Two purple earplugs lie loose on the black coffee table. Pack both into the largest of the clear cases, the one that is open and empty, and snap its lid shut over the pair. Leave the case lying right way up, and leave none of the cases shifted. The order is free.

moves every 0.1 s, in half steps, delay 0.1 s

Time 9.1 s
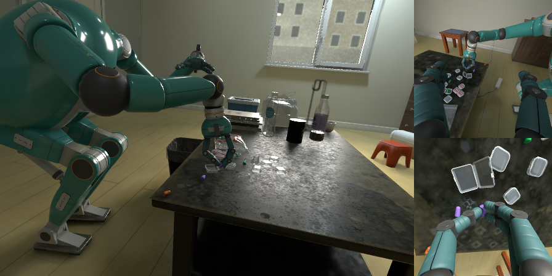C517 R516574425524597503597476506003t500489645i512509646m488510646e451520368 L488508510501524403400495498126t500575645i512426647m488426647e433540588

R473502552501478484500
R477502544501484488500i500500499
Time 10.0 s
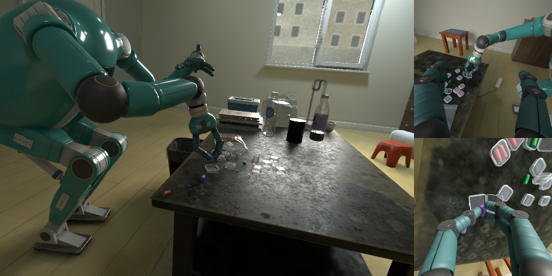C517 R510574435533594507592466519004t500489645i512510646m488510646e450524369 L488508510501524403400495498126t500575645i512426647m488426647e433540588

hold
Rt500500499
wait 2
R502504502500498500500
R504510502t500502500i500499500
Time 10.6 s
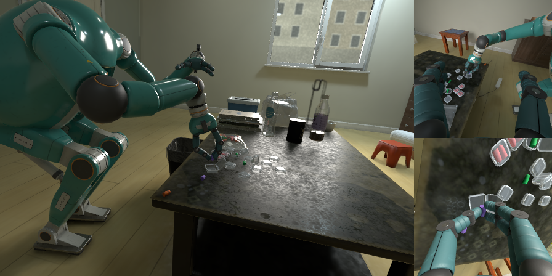C517 R511575435533594507592466520004t500489645i512510646m488510646e450524369 L488508510501524403400495498126t500575645i512426647m488426647e433540588

R506516502500498500500t500503500i500498500m500498500
R508520499500498500500
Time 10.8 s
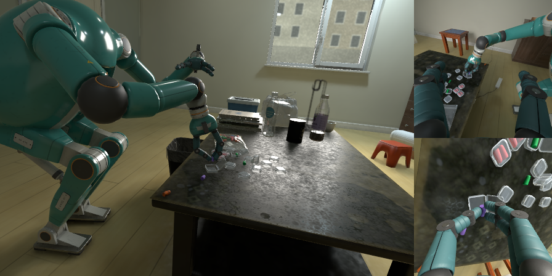C517 R511576436533594507592466520003t500490645i512510646m488510646e450524369 L488508510501524403400495498126t500575645i512426647m488426647e433540588

R506520500
R504518500500498500500t500501500
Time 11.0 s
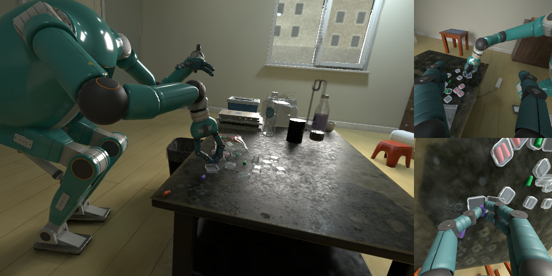C517 R512579436533594508592466521002t500490645i512509647m488509647e450525370 L488508510501524403400495498126t500575645i512426647m488426647e433540588

R502512500
R502506500m500499500
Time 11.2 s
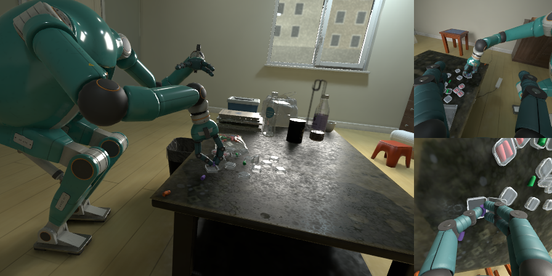C517 R512580436533594508592466521002t500490645i512509647m488509647e450526370 L488508510501524403400495498126t500575645i512426647m488426647e433540588

Rt500499500i500501500m500501500
R500502500t500496500i500504500m500504500
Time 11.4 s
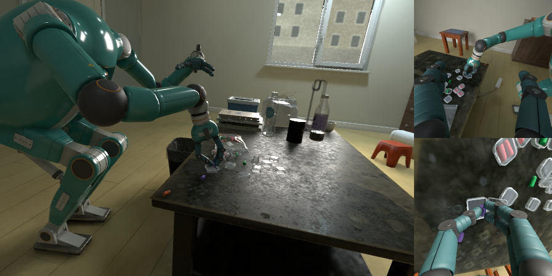C517 R512580436533594508592466521003t500490646i512509647m488509647e450526370 L488508510501524403400495498126t500575645i512426647m488426647e433540588

Rt500494500i500506500m500506500
Rt500495500
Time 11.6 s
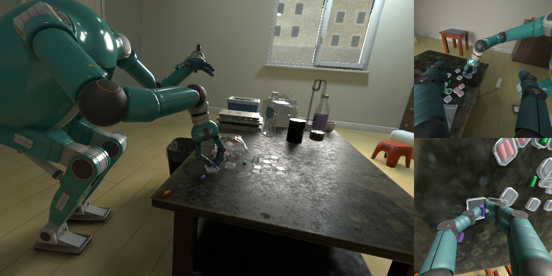C517 R512581436533594508592466521011t500486646i512513647m488513647e450526370 L488508510501524403400495498126t500575645i512426647m488426647e433540588

hold
hold
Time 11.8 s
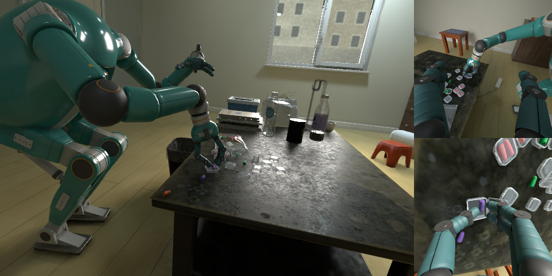C517 R512581436533594508592466521015t500484646i512515647m488515647e450526370 L488508510501524403400495498126t500575645i512426647m488426647e433540588

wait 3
R498494500t500496500i500504500m500504500
R496488498500502500500
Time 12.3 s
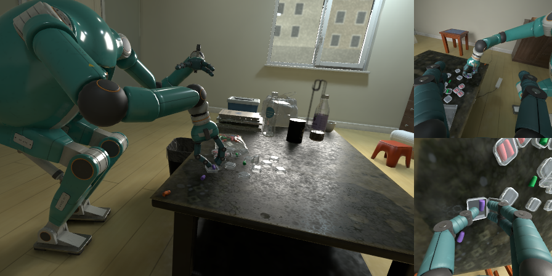C517 R512580436533594508592466521018t500482646i512517647m488517647e450526370 L488508510501524403400495498126t500575645i512426647m488426647e433540588

R493480490500506504500
R491476481501512508500
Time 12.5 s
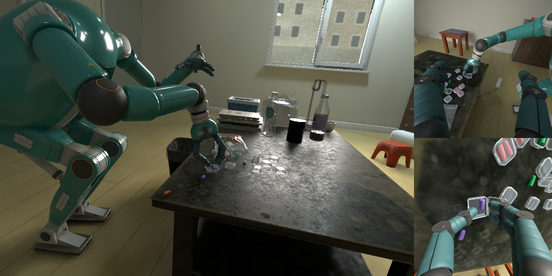C517 R511578435532594507592467519022t500480646i512518647m488518647e450525369 L488508510501524403400495498126t500575645i512426647m488426647e433540588

R490478473499518514500
R490482471499524518500
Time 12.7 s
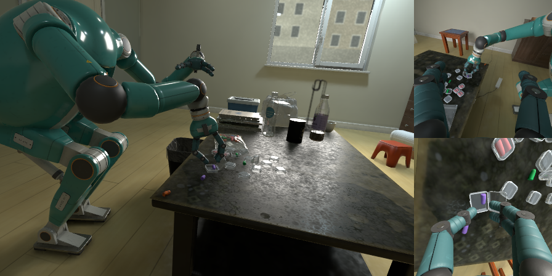C517 R510576432528596505595472513022t500480646i512519647m488519647e450523368 L488508510501524403400495498126t500575645i512426647m488426647e433540588

R490490471501528520500
R490496473501530520500
